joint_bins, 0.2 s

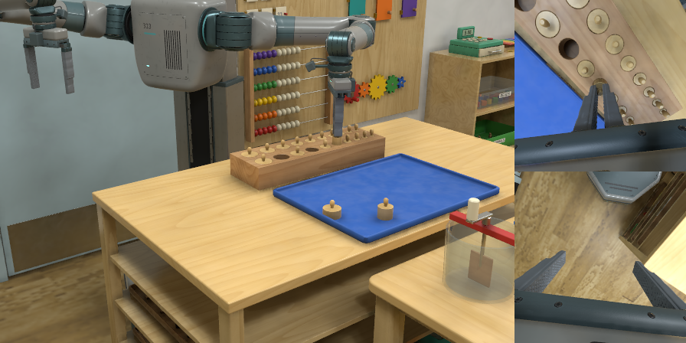R joints 103 32 -85 114 -74 97 -96, 511 -109 1017, 0 0 -100, 0 100 0, 128. L joints 94 142 -92 135 -92 92 -64, 88 602 868, 0 0 -100, -85 -53 0, 11. Torso joints 623. Base. Camera 1788 1304 1432, -81 -47 -35, -49 87 -1

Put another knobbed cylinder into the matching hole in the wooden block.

128 128 128 128 128 128 128 255 130 128 119 128 121 124 128 0 127 128 128 128
